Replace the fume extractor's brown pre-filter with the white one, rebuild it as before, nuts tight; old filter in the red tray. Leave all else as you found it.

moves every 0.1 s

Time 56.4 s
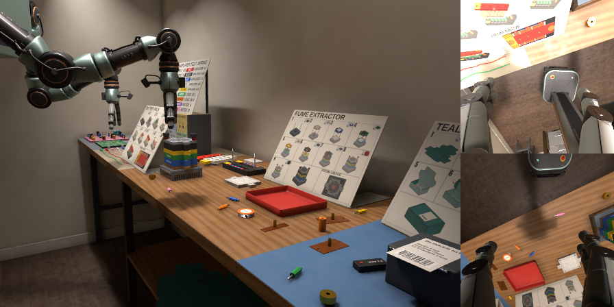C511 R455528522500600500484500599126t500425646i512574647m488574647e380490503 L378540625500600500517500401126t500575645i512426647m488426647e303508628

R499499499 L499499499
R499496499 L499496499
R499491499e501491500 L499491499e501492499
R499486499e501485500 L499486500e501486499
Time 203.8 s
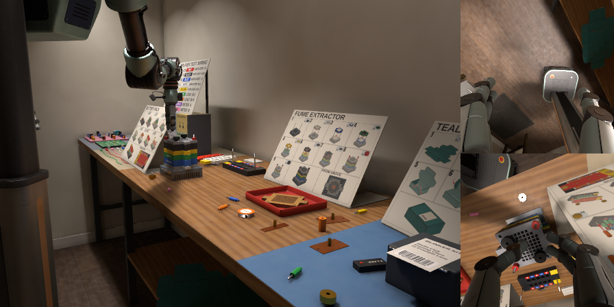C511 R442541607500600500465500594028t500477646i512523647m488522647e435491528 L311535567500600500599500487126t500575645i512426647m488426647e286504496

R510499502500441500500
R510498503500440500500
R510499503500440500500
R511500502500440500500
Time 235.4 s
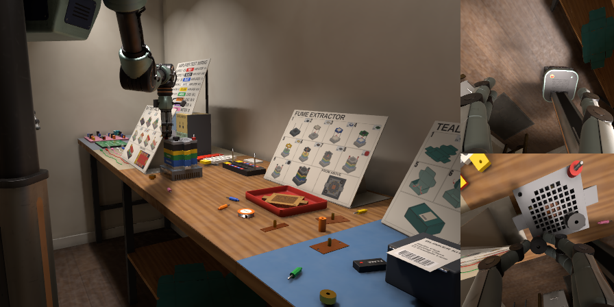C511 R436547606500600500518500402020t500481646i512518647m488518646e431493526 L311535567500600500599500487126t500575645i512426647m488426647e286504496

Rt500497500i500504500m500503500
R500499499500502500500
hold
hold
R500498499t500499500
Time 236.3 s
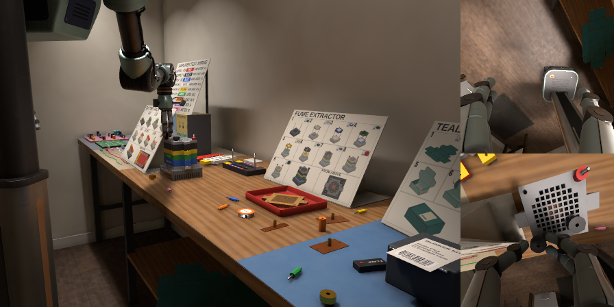C511 R436546605500600500544500410026t500478646i512521647m488521646e431493526 L311535567500600500599500487126t500575645i512426647m488426647e286504496

R500499498500442500500
R500499498501442500500
R500500498501440500500
R500499498500442500500
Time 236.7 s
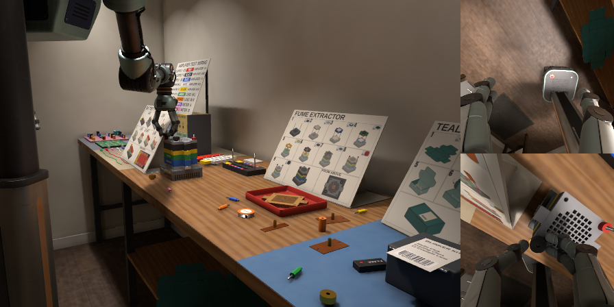C511 R436546605500600501596500472026t500478646i512521647m488521646e431493525 L311535567500600500599500487126t500575645i512426647m488426647e286504496

R500499498500441500500
R501499498500441500500
R501499497500441500500
R501499498500441500500
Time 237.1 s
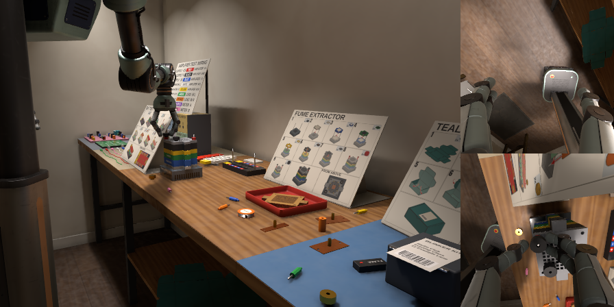C511 R436546605500600500584500554026t500478646i512521647m488521646e431494525 L311535567500600500599500487126t500575645i512426647m488426647e286504496

R501499498500442500500
R502499498500442500500
R502499498500442500500
R502499499500451500500t500506499i500494499m500495500
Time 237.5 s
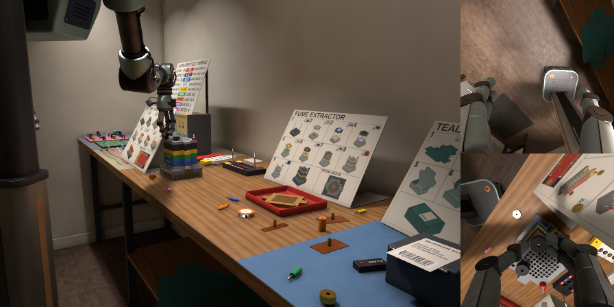C511 R436546604500600500526500597026t500478646i512521647m488521646e431494525 L311535567500600500599500487126t500575645i512426647m488426647e286504496

R501499499500473500500
R500499499500498500500t500506500i500494500
R500499499500519500500t500502499i500498499m500499499
R500499499500530500500t500510496i500492497m500493497
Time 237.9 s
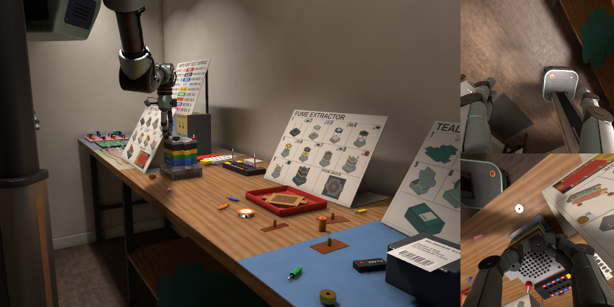C511 R436546605500600500504500600019t500481646i512518647m488518647e431494525 L311535567500600500599500487126t500575645i512426647m488426647e286504496

R500500499500534500500t500517492i500487495m500487495
R500499499500536500500t500514494i500490496m500489496
R501499499500535500500t500514494i500490496
R501499499500535500500t500516493i500488495m500488496
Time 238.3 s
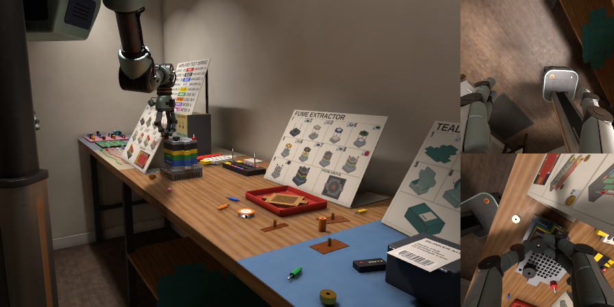C511 R436546605500600500552500586016t500483645i512516646m488516646e431493525 L311535567500600500599500487126t500575645i512426647m488426647e286504496

R501499499500536500500t500518492i500487495m500486495
R501499499501536500500t500519491i500486495
R501499499501536500500
R501499499500533500500
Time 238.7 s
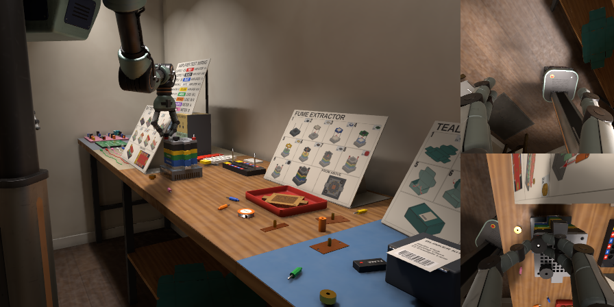C511 R436546605500600500587500550015t500483645i512515646m488516645e431494525 L311535567500600500599500487126t500575645i512426647m488426647e286504496

R501499499500524500500
R501499499500516500500
R501499498500513500500
R501499498500512500500
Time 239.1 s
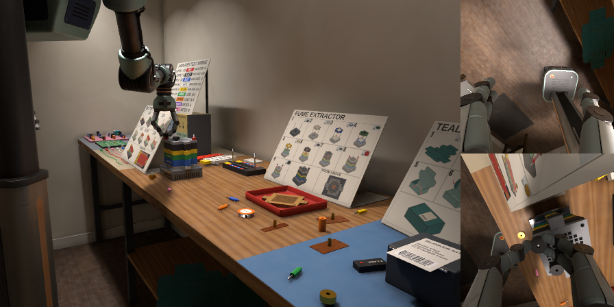C511 R435546605500600500596500526015t500483645i512515646m488516646e431493525 L311535567500600500599500487126t500575645i512426647m488426647e286504496

R501499498500512500500
R501499498500512500500
R501499499500512500500
R501499499500512500500
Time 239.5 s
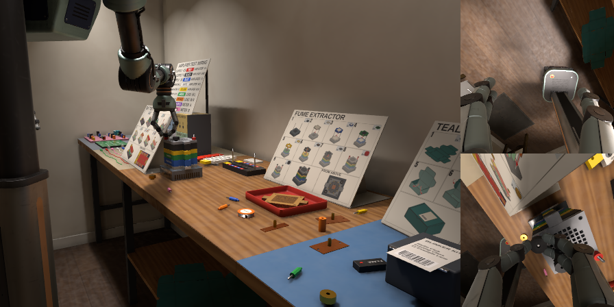C511 R435546605500600500600500508015t500484645i512515646m488516646e431493525 L311535567500600500599500487126t500575645i512426647m488426647e286504496

R501499498500512501500
R501499498500513501500
R501499498500513500500
R501499498500516500500
